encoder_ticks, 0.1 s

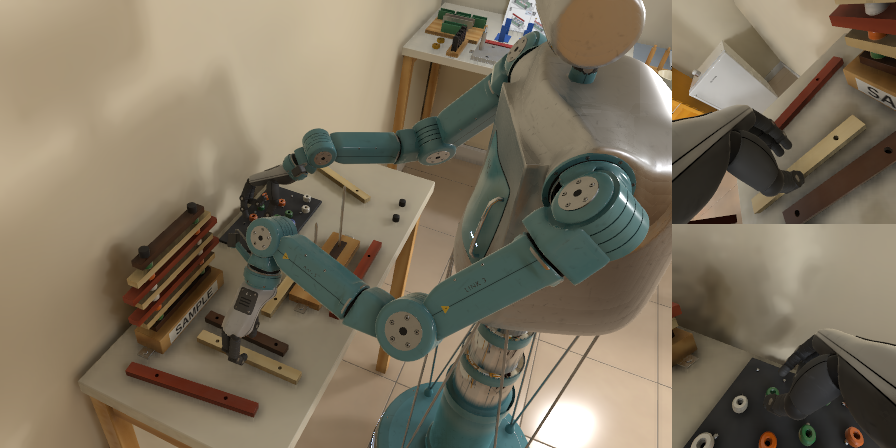R joints 31 17 -29 80 18 -52 56, 593 -146 49, 17 47 -87, 94 -33 0, 19, tips 15 23 124, 16 70 125, 6 44 74. L joints 44 12 -40 73 3 -106 99, 533 217 51, -4 -12 -99, -31 -94 12, 33, tips 15 -23 124, 21 -71 125, 4 -71 125. Torso joints 418. Camera 353 841 892, 4 -76 -65, -99 -10 6
2395,2243,1723,2958,2256,1459,2684,19,15,23,124,16,70,125,6,44,74,2550,2184,1590,2873,2086,846,3169,33,15,-23,124,21,-71,125,4,-71,125,418

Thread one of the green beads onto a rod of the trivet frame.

2367,2246,1736,2994,2220,1442,2719,19,15,23,124,15,71,125,6,44,75,2550,2183,1590,2873,2086,846,3169,34,15,-23,124,21,-71,125,4,-71,125,418
